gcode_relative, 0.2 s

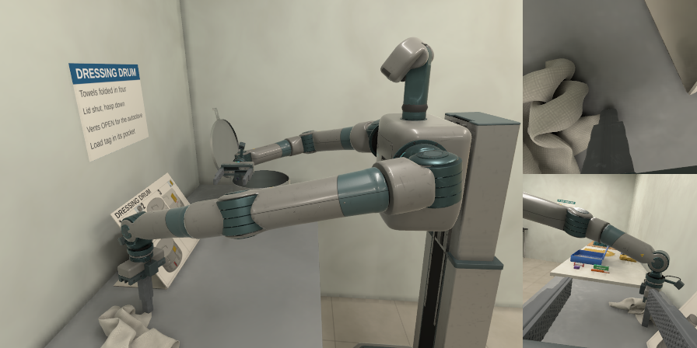R 632 -149 280, 0 100 -3, 100 0 0, 100. L 814 223 14, 2 5 -100, -34 -94 -6, 0. Base. Camera 346 956 667, 14 -94 -31, -99 -14 -4

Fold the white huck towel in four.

T1 G91 G1 X0.3 Y0.1 Z-0.2
T2 G91 G1 X0.2 Y-0.2 Z15.7 A0.0 B0.0 C0.0 S0.4
